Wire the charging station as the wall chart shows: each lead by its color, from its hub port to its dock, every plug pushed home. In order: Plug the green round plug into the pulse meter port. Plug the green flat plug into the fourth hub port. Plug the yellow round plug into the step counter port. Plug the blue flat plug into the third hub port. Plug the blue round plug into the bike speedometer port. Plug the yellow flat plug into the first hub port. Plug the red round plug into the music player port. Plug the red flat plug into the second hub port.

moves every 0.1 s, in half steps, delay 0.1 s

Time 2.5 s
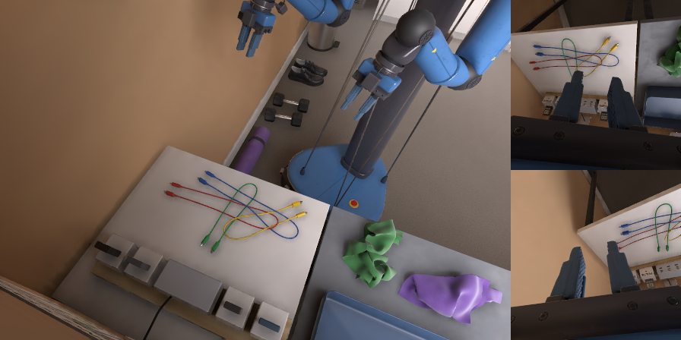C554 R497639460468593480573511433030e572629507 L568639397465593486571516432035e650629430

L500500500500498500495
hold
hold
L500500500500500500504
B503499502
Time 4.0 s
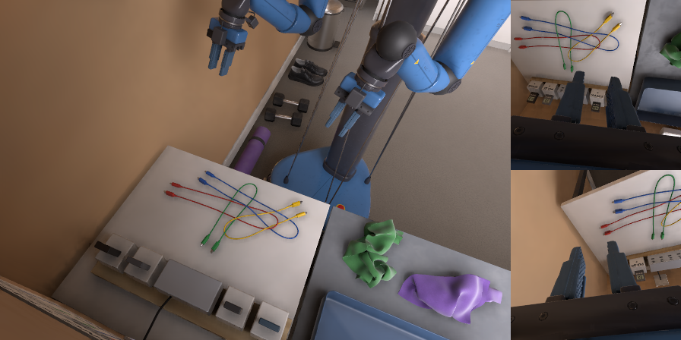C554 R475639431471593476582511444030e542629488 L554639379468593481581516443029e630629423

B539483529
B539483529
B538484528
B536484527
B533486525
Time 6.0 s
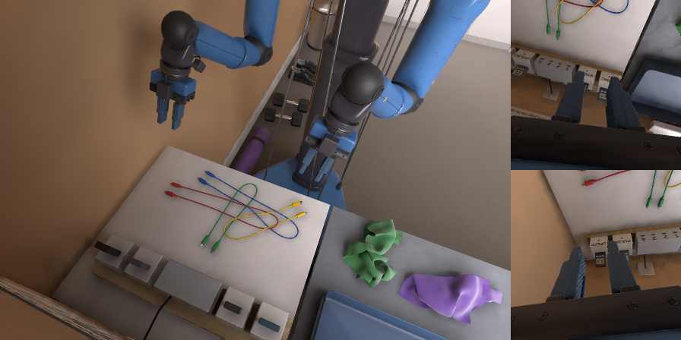C554 R450646388477593471591511460030e506636457 L538646351472593475590516459029e604636409

R502552500e503542505 L502552500e505542505
R500544502e502542502 L502546502e504542503
R500540502e500542500 L500540502e500542500
R500540500e500542500 L500540500e498542500
R500542500e500542500 L500542500e500542500
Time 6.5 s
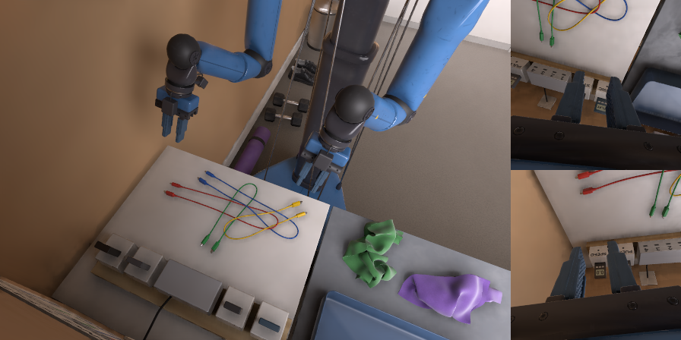C554 R451659388477593471591511460030e507647457 L538659351472593475590516459029e605648410

R500542500e500542500 L500542500e500542500
R500542500e500542500 L500542500e500542500
R500542500e500542500 L500540500e500542500
R500542500e500542500 L500540500e500542500
R500540500e500542500 L500540500e500542500
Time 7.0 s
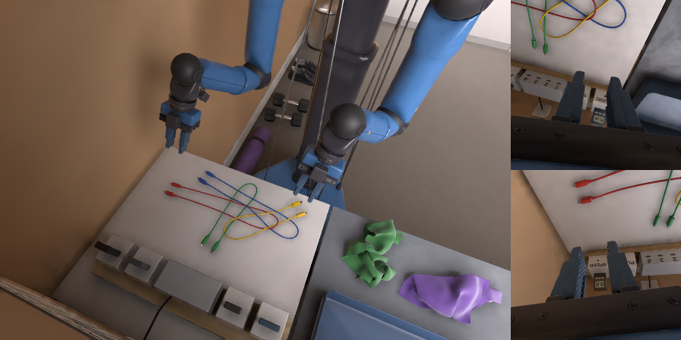C554 R450671388477593471591511460030e507659457 L538671351472593475590516459029e605659410

R500538500e498542498 L500538500e498542500
R500540500e500542500 L500542500e500542500
R500540500e500542500 L500540500e500542500
R502540500e500542500 L502540500e500542500
R500538500e500542500 L500538500e500542500
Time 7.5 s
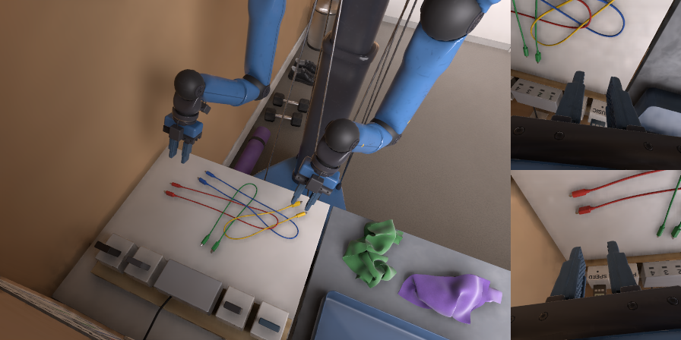C554 R451682388477593471591511460030e507670457 L538682351472593475590516459029e605671410

R500534500e496540497 L500534500e496540497
R500524500e495534495 L500522500e495536495
Re497520495 L500512500e496520497
R500502500
hold
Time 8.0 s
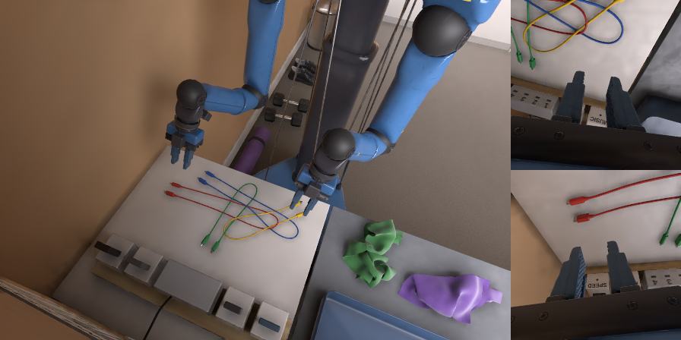C554 R450687387477593471591511460030e506677456 L538688351472593475590516459029e604678409

hold
hold
R501502496 L500500500
R509506477500502498500
R519512455498504498500
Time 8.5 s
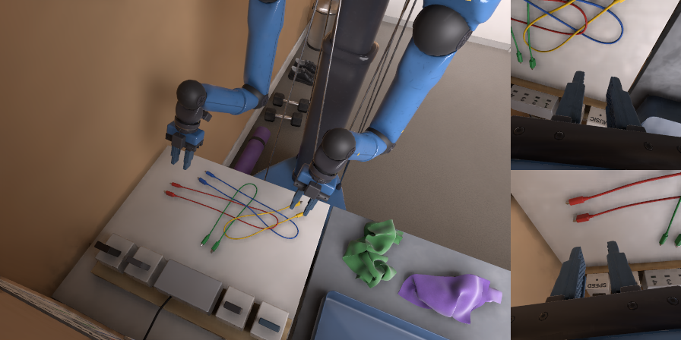C554 R451688386477593471591510460030e506677455 L538688351472593475590516459029e604678409

R530520430499506496500
R537524414497508493503
R539524404497510493500 L500500500
R539526404497510495500
R542526402497508495495
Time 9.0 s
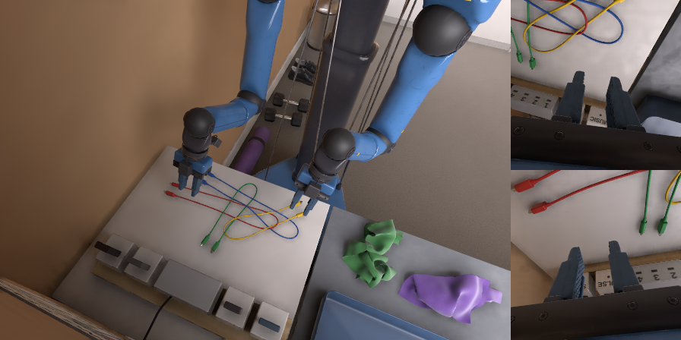C554 R461695362479594472588505452033e503675444 L538688351472593475590516459029e604678409

R541528404497508493494
R538534412497508493500
R533542423497508495500
R519546453
R507544483
